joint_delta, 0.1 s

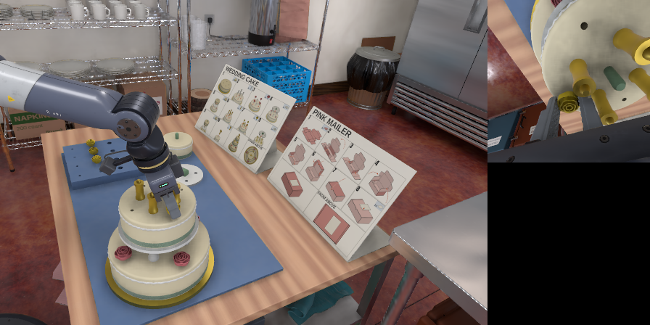R joints 30 39 61 8 66 -29, 594 -258 1004, 27 -3 -96, 7 100 -1, 27. Torso joints 451. Base. Camera 410 -829 1502, 44 72 -53, 88 -47 9

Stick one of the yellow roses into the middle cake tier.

R500506509500487498473 B500500500
